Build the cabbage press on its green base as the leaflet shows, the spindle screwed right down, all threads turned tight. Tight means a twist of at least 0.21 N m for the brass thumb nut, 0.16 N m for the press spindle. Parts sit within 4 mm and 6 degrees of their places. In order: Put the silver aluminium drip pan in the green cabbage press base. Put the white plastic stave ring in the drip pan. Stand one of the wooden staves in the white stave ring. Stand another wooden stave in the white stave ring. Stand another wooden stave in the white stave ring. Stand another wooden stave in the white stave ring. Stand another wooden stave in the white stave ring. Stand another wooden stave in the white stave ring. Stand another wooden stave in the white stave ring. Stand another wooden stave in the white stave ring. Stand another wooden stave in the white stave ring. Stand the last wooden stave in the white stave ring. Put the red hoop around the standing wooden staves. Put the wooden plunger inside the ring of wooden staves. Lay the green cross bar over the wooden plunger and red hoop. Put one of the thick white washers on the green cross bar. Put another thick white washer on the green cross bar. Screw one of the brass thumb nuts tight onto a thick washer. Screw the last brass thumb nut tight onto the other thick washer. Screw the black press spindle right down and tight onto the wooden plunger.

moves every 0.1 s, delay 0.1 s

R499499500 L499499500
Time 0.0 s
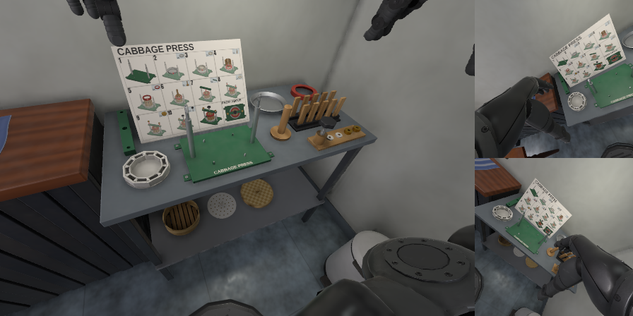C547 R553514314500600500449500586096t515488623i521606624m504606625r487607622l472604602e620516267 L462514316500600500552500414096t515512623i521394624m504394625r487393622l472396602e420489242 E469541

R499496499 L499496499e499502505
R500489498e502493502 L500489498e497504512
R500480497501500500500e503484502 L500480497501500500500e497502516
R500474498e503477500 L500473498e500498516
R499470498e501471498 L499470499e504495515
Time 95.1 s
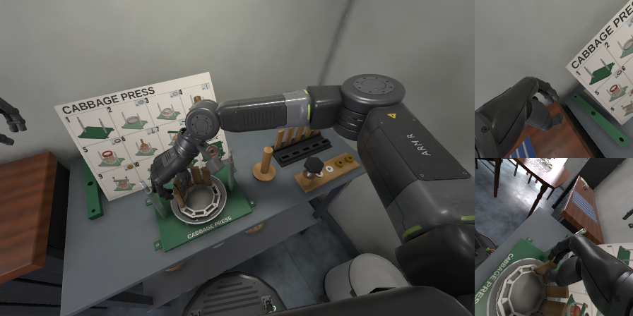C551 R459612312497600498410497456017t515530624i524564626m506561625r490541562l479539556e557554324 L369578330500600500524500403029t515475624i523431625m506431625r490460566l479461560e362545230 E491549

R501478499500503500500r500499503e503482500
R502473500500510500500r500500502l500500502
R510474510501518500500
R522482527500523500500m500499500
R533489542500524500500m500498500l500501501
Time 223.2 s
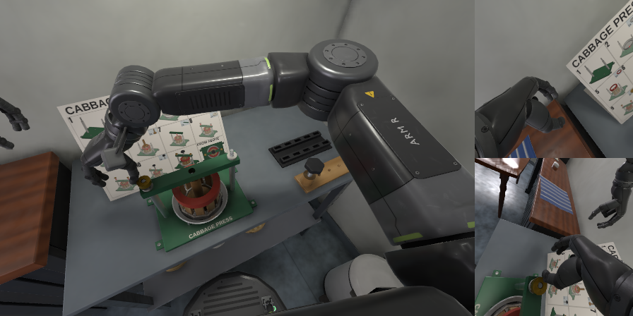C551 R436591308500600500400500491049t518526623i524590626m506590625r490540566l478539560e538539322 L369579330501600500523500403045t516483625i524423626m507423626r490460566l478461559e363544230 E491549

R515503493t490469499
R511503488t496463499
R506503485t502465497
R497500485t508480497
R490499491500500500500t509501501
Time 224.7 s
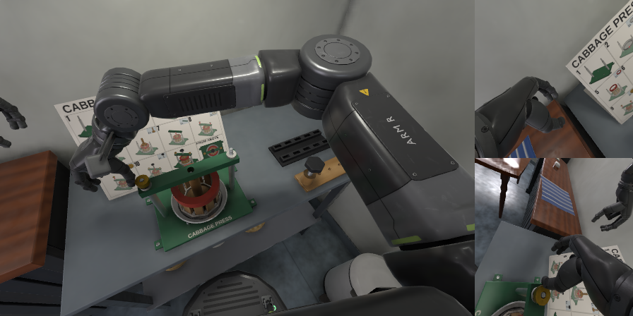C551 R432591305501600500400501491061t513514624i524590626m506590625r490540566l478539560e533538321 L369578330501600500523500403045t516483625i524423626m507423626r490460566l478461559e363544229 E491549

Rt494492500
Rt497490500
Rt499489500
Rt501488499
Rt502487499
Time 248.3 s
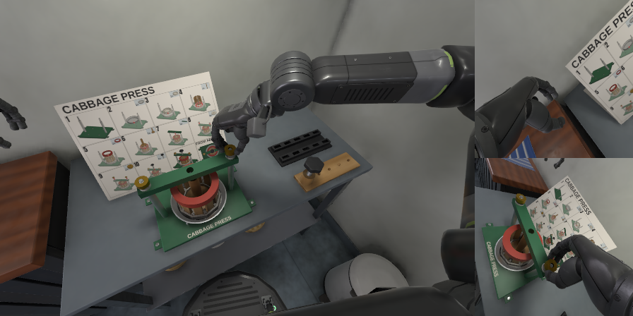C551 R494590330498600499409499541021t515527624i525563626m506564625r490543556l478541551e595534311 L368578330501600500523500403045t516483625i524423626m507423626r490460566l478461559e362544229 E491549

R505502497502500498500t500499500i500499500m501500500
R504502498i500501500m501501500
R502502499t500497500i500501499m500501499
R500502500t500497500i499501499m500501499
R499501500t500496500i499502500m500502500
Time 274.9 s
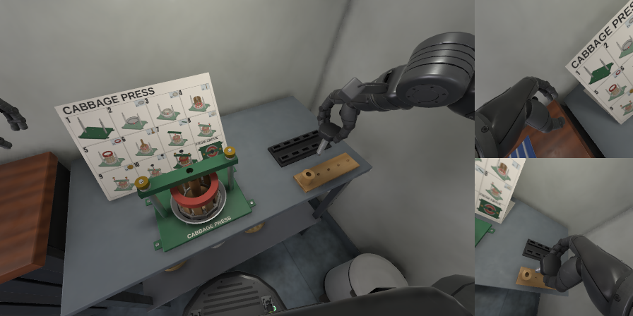C551 R553574337500600500470500595045t515517624i523577625m506577625r490542556l478542551e628540275 L368578330500600500523500403045t516483625i524423626m507423626r490460566l478461559e361544230 E491549

R453474474500474500500
R445485470500476500500
R442494470500477500500
R440498473499477500500
R439500477499477501500e466478537
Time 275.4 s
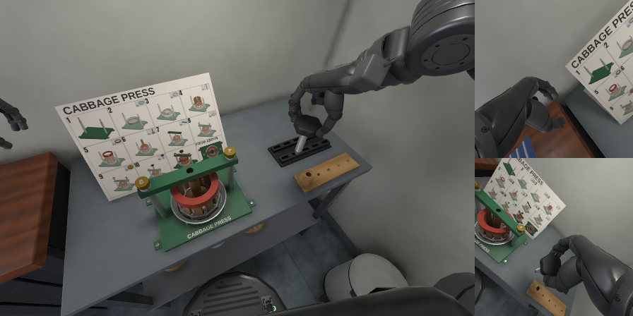C551 R529565324501600500433500575045t515517624i523577625m506577625r490542556l478542551e619530287 L368578330500600500523500403045t516483625i524423626m507423626r490460566l478461559e362544230 E491549

R436500483500477501500e459478540
R436500489500478501500e453480540
R435499495500478501500e448485540
R434500500500480501500e443489538
R436500504500482501500e442496535
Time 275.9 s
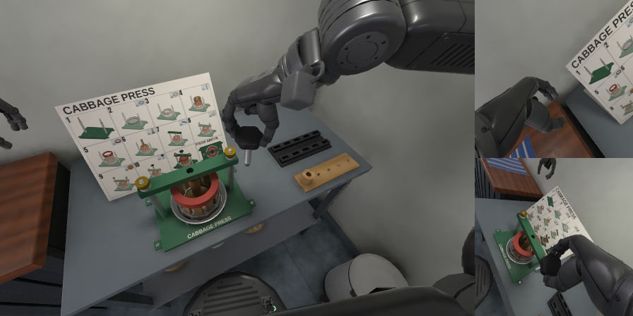C551 R498565317501600500410501544045t515517624i523577625m506577625r490542556l478542551e595520306 L368578330500600500523500403045t516483625i524423626m507423626r490460566l478461559e362544229 E491549

R439501505500484501500e443500530
R447502505500483501500e450505524
R458505504500481501500e459511519
R473510503500483501500
R489515501500490501500
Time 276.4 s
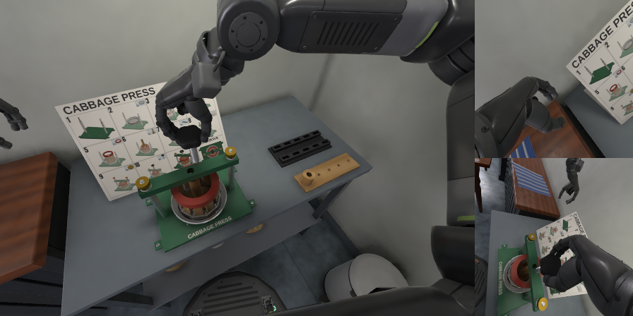C551 R472567318501600499401501514045t515517624i523577625m506577625r490542556l478542551e573523318 L369578330501600500523500403045t516483625i524423626m507423626r490460566l478461559e362544229 E491549

R499514500500496501500
hold
hold
R501499499
hold
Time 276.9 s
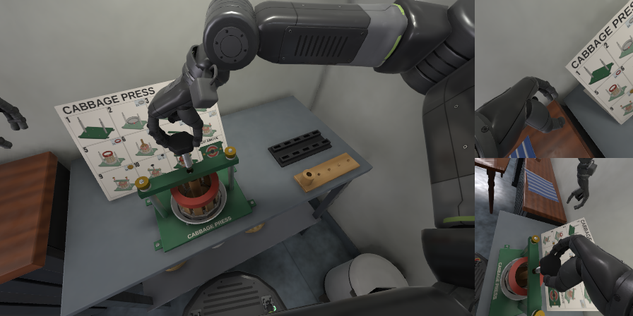C551 R470571319500600499400500508045t515517624i523577625m506577625r490542556l478542551e572526319 L369578330500600500523500403045t516483625i524423626m507423626r490460566l478461559e362544229 E491549

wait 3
R502498499
hold
hold
R502502498501500500500
R502505497t500523495i499487498r500501500
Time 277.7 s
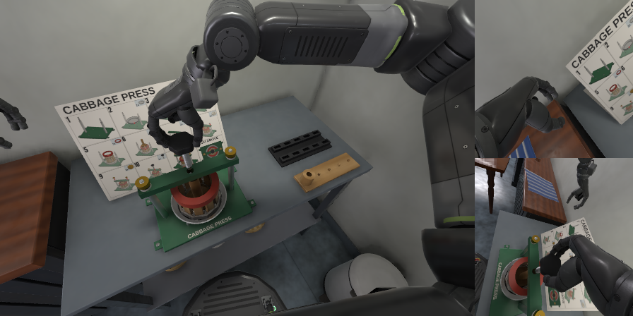C551 R470571319500600500400500508045t515517624i523577625m506577625r490542556l478542551e573526319 L369578330501600500523500403045t516483625i524423626m507423626r490460566l478461559e362544229 E491549

R502507498
R501506499
R501506499
R501506499
hold
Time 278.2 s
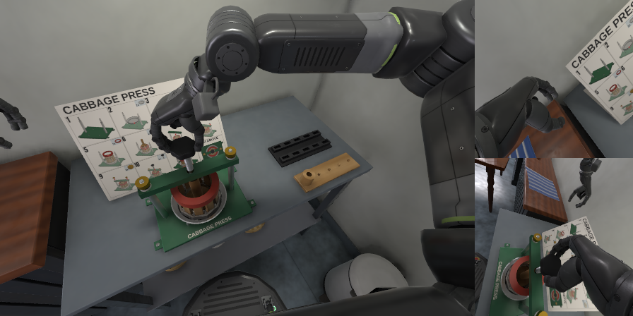C551 R470575318500600500400500508045t514517624i524576625m506578625r490543556l478542551e573528319 L369578330501600500523500403045t516483625i524423626m507423626r490460566l478461559e362544229 E491549

hold
hold
R504501500t501512498i499494499m500494498
R506502501t500499500i500499500m500499500
Ri500501500m500501500
R503502501t500497500i500501500
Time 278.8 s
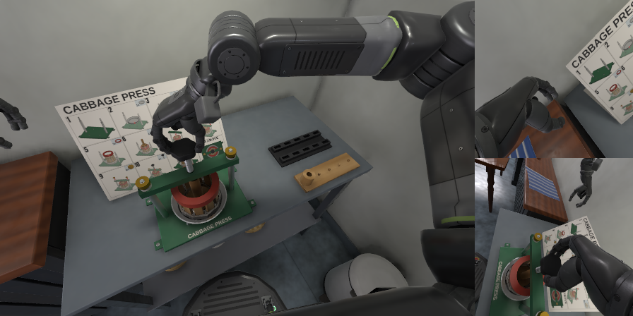C551 R471576318500600500400500508047t514517624i524579626m506580625r490543556l478542551e574528319 L369578330501600500523500403045t516483625i524423626m507423626r490460566l478461559e362544230 E491549

R501502501t500497500m500501500
R497502499t500497500i499501500m500501500
R487501492t500492500i499507500m500508500r500499502l500498502e483493502
R475500485t500489501i499512500m500511500r500498506l501497503e473490503
R469499485t501491500i500509500m500508500r500499505l500499504e468493504
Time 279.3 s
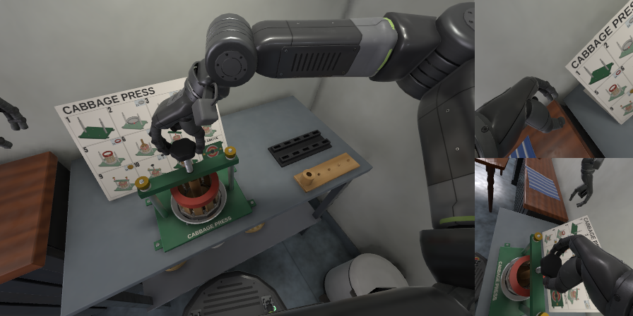C551 R467577317500600500400500508062t513507624i524584626m506585626r490542557l478541552e568527320 L369578330500600500523500403045t516483625i524423626m507423626r490460566l478461559e362544229 E491549

R468499491t503498501i500504500r500499503l500500503e468498504
R472500503t501506501r500500502l500500502e472501503
R477500515t496509501i500499500r500500502l500500502e479502502
R488500524t492511501r500500502
R499500529501499501500t491508500r500500502l501500502
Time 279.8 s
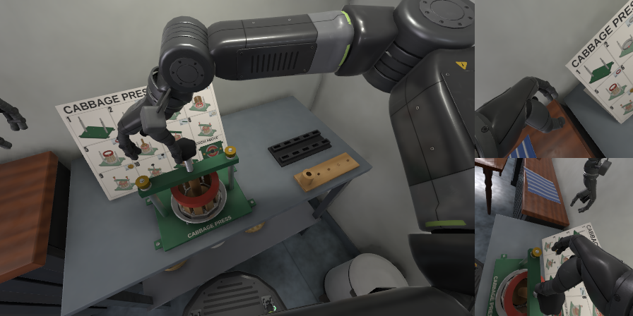C551 R454576316501600500400501509075t527501624i523591626m506591626r490541563l478540556e556526322 L369578330501600500523500403045t516483625i524423626m507423626r490460566l478461559e362544230 E491549

R513502528t488502500r500500502l501500502
R523503521t486494499
R529503509t486487499r500499501l500500502
R529503495t491482499r500499501
R523501483t498483499
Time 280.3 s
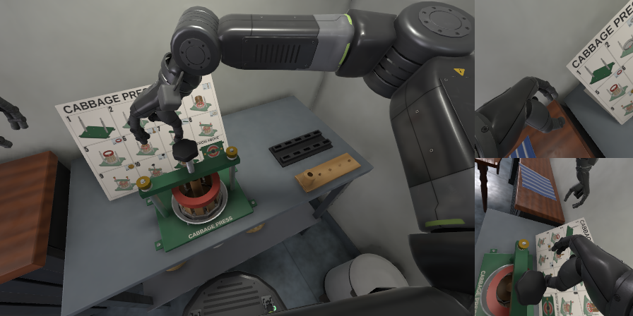C551 R461577325500600500400500508064t508511624i523590626m506591626r490541565l479539559e565529321 L369578330500600500523500403045t516483625i524423626m507423626r490460566l478461559e363544229 E491549

R513500476t502488499
R501500475t505494500e500492498
R491500477t507498501e490490499
R482499484t509502501e482493501
R476500491t508507501e477496502
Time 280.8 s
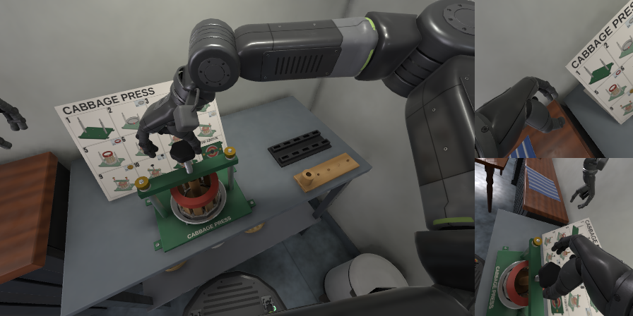C551 R462578315500600501400500508083t510492623i523590626m506591626r490540566l479539560e563527321 L368578330501600500523500403045t516483625i524423626m507423626r490460566l478461559e362544229 E491549

R475500504t503511501
R479500515t497512501
R489501525t493510501
R501501529t492507501
R513502528t487502500
